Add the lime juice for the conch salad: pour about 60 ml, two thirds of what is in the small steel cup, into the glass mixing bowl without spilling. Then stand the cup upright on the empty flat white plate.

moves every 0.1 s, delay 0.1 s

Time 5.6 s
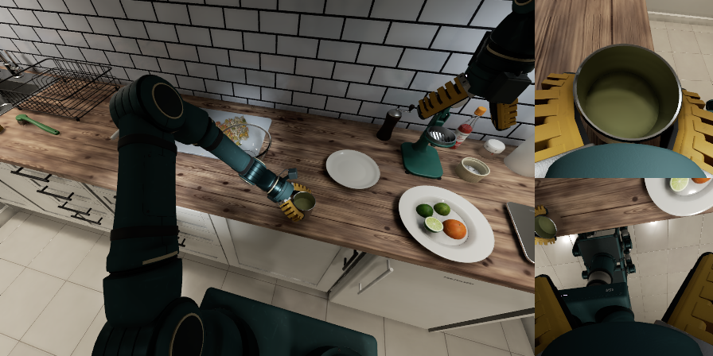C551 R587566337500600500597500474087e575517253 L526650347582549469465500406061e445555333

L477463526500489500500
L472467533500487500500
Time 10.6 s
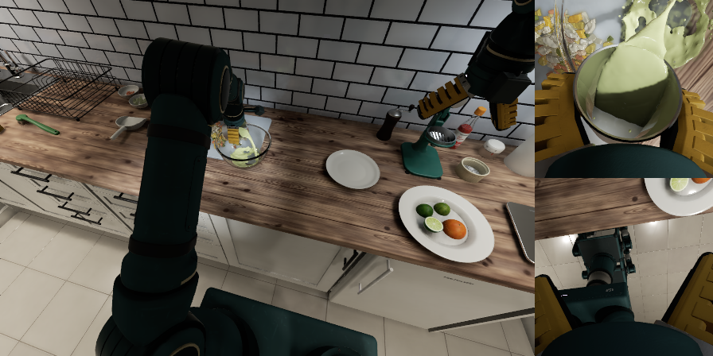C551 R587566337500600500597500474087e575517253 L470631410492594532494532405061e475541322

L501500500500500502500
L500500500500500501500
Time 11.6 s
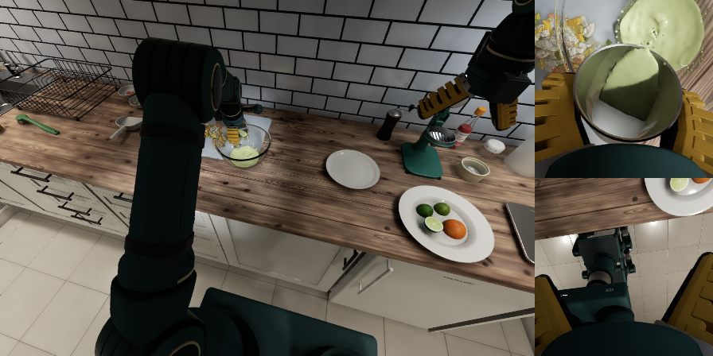C551 R587566337500600500597500474087e575517253 L470630410505595530498530404061e464540324

L498497500496500481500
L497496500496500482500
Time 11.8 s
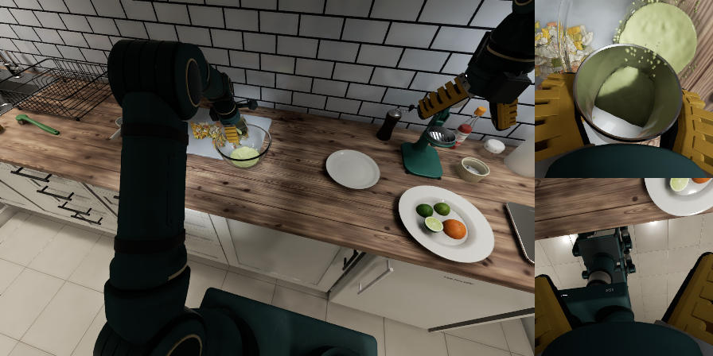C551 R587566337500600500597500474087e575517253 L469629411518595527502527404061e457541325

L496493501497500482500
L496490501497500481500
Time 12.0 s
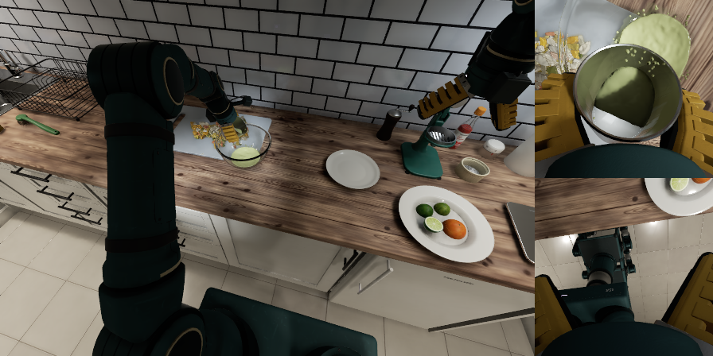C551 R587566337500600500597500474087e575517253 L469629411530592524505524403061e450543325

L497490500496500481500
L497491500496501482500
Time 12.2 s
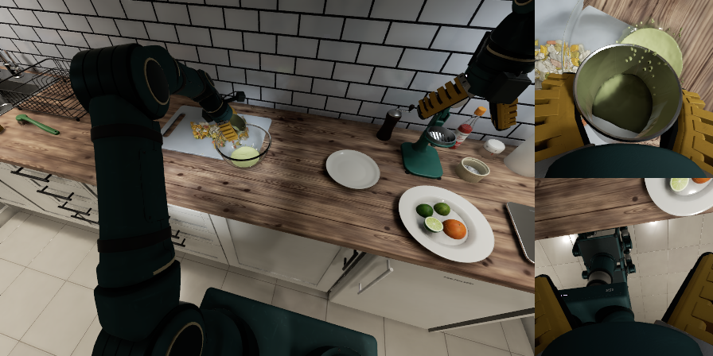C551 R587566337500600500597500474087e575517253 L468626411542588522509520402061e445544326

L498493501497501482500
L498495501497500484500
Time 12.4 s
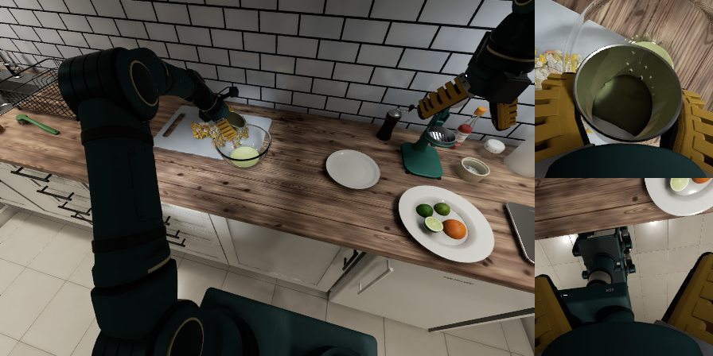C551 R587566337500600500597500474087e575517253 L467625411553583519510516402061e440546326

L499498500497500487500
L500499499499500492500
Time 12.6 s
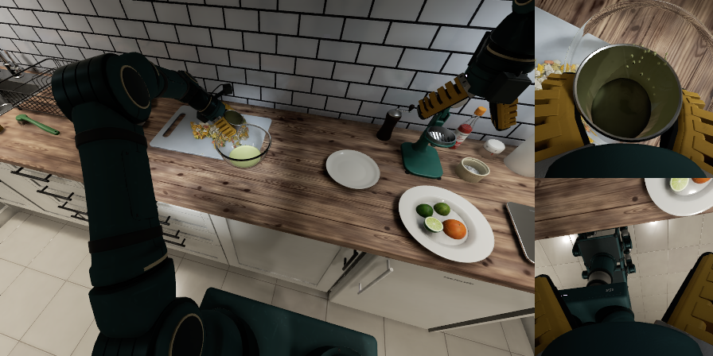C551 R587566337500600500597500474087e575517253 L467624411562576518512513402061e437549327

hold
L500499500500500500500
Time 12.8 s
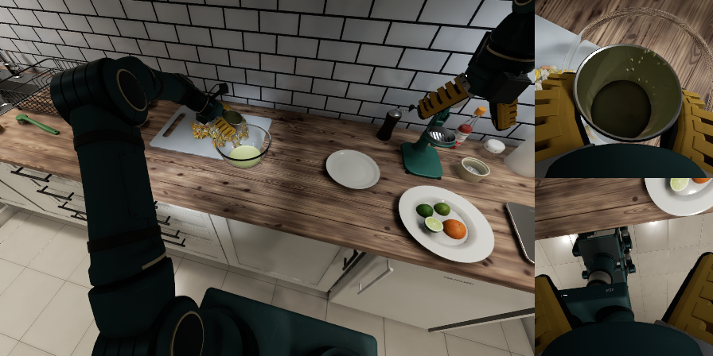C551 R587566337500600500597500474087e575517253 L467624411566573517513512402061e436549327

hold
hold
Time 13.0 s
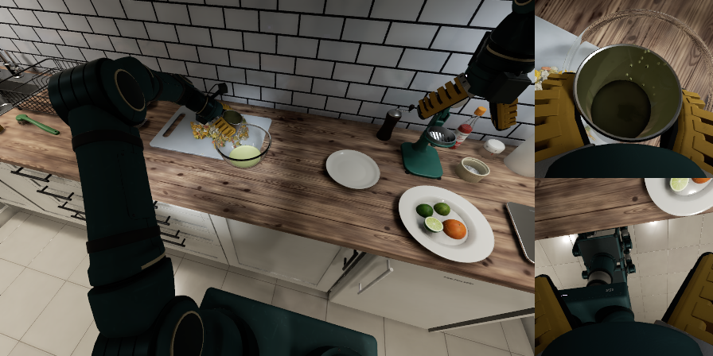C551 R587566337500600500597500474087e575517253 L467624411566574517513512402061e437549327

hold
L509500498500500499500
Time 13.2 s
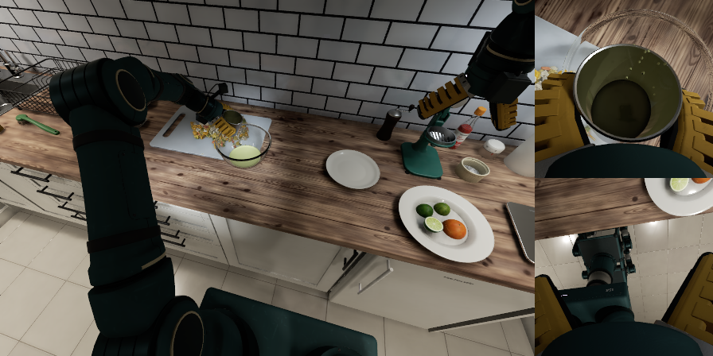C551 R587566337500600500597500474087e575517253 L467624411565574517513512401061e437549327

L521499497499500497500
L535499495499500495500
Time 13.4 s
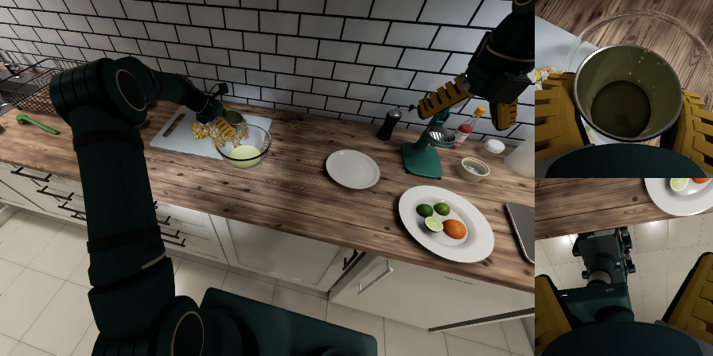C551 R587566337500600500597500474087e575517253 L470624411566573517513511401061e438549327

L545499493499500494500
L552500491499500494500
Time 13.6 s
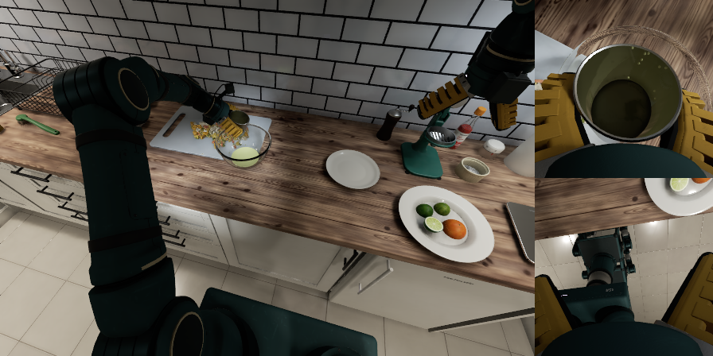C551 R587566337500600500597500474087e575517253 L478624409569570516513510401061e440548328

L554501491498500494500
L555502491498500493500
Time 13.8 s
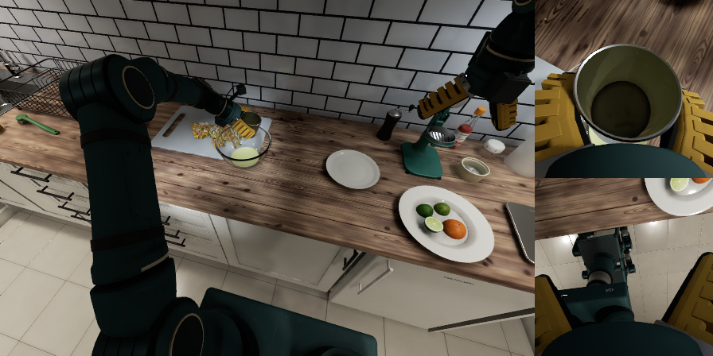C551 R587566337500600500597500474087e575517253 L489624408572567516514508401061e443548328

L553503491499499493500
L555504491499500493500
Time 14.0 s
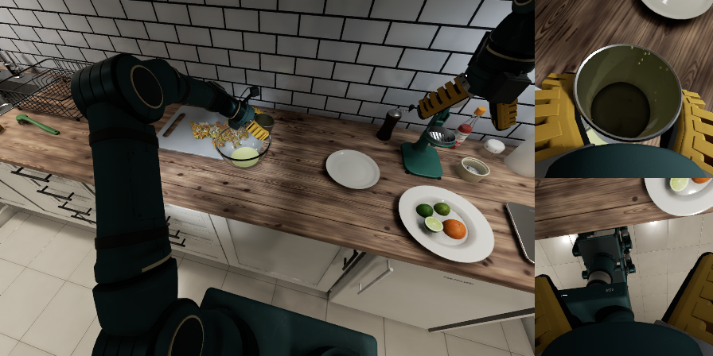C551 R587566337500600500597500474087e575517253 L501624406576564515514506401061e446549329

L552504492499500494500
L553505492499500494500
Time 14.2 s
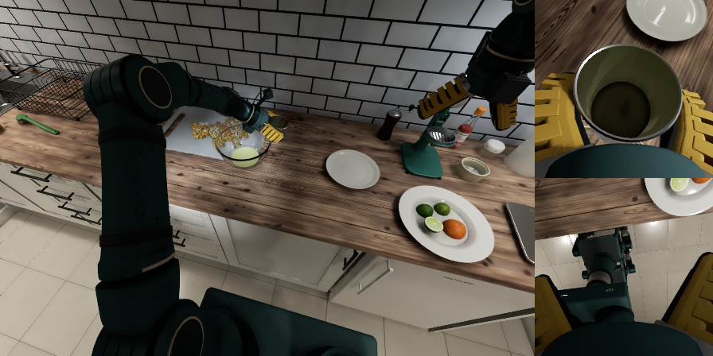C551 R587566337500600500597500474087e575517253 L513625404579560514514505401061e450551331

L552507491499499494500
L554508491499500494500
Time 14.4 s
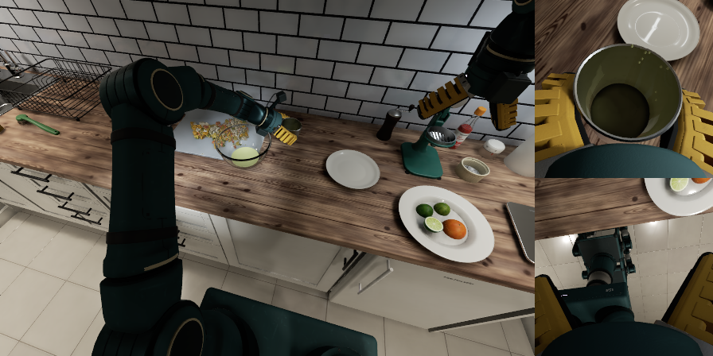C551 R587566337500600500597500474087e575517253 L524626402581557514514503401061e453553333

L553509491499500494500
L552510492499500495500
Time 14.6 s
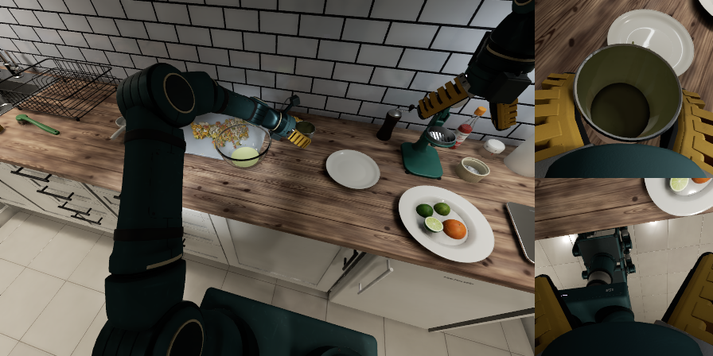C551 R587566337500600500597500474087e575517253 L535628400583554513514502401061e458556335

L551512492500499495500
L552514492
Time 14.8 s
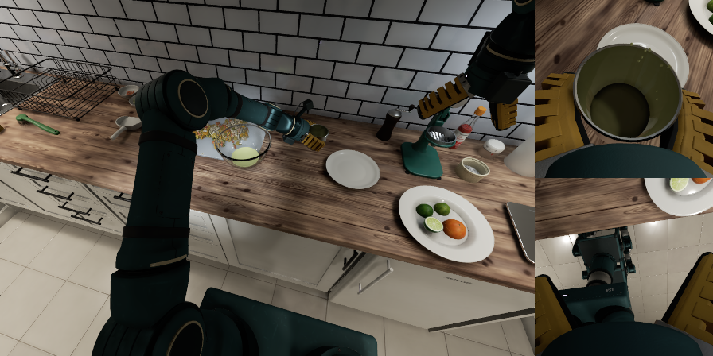C551 R587566337500600500597500474087e575517253 L546631399585551513515500401061e463561337

L551517492500500498500
L550519492
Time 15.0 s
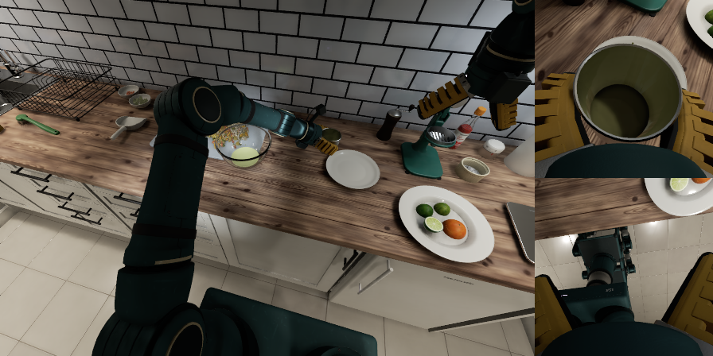C551 R587566337500600500597500474087e575517253 L557634397586549513515500401061e469565339

L547523493
L540526494500499500500
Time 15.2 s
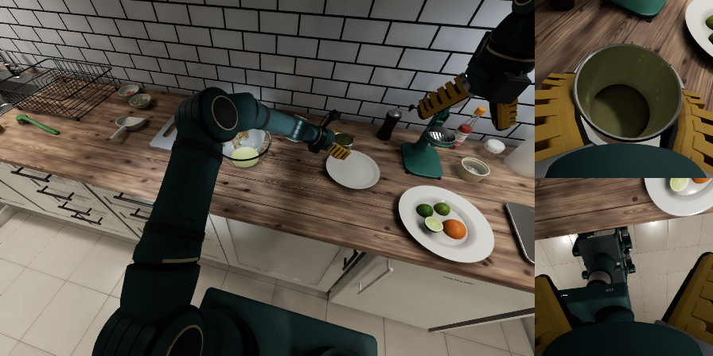C551 R587566337500600500597500474087e575517253 L568638395587548513514500401061e476571340

L532527494
L520522497
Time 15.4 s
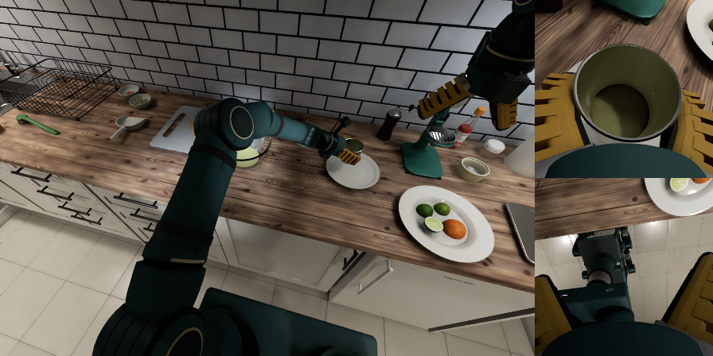C551 R587566337500600500597500474087e575517253 L576644394586548513515500401061e482577340

L509516499
L502508500
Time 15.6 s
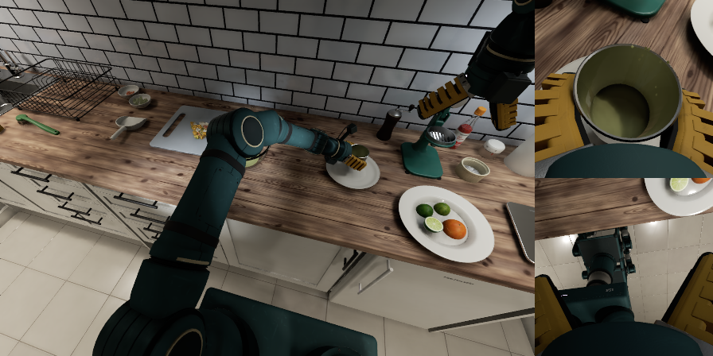C551 R587566337500600500597500474087e575517253 L580649393587548513515500401061e484580340

hold
hold
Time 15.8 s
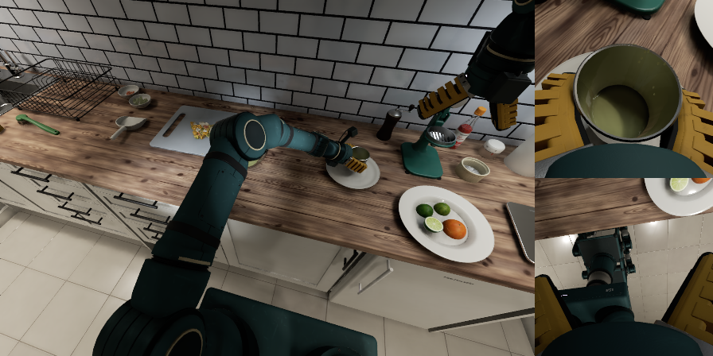C551 R587566337500600500597500474087e575517253 L580650393587548513515500401061e484581341

L500506500
L500512500
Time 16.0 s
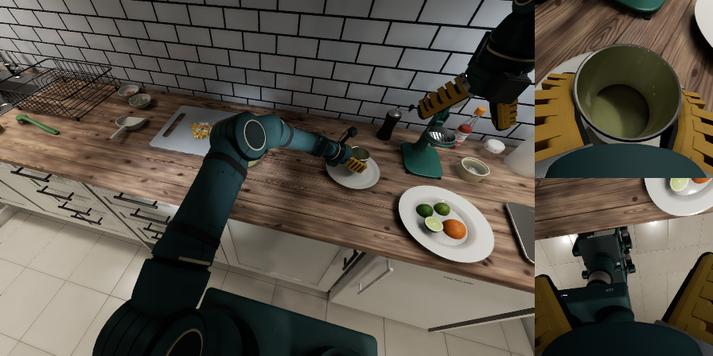C551 R587566337500600500597500474087e575517253 L580650393587548513515500401061e484581341

L499514500
L499511501
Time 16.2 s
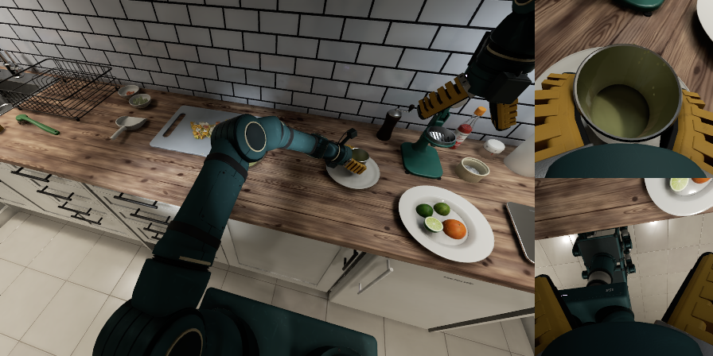C551 R587566337500600500597500474087e575517253 L580653393586548513515500401061e484584341

L500508500
L501504500
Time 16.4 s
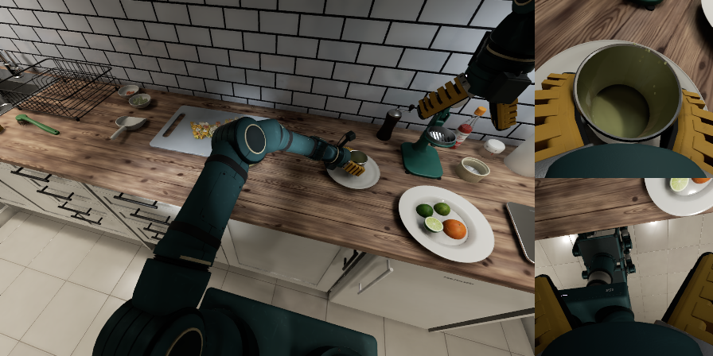C551 R587566337500600500597500474087e575517253 L580656393586548513515500401061e484586341

L500502500
hold
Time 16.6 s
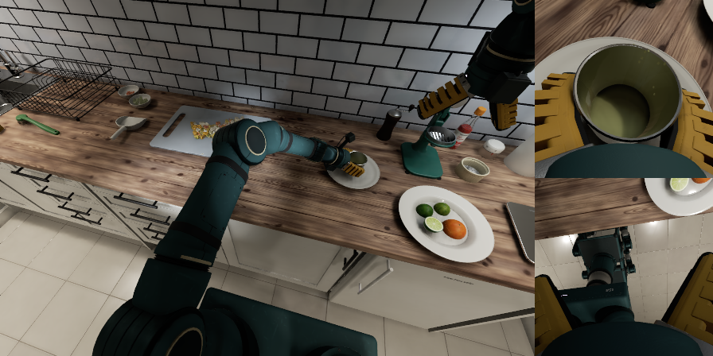C551 R587566337500600500597500474087e575517253 L580656393587548513515500401061e484586342

hold
L500502500500500500520
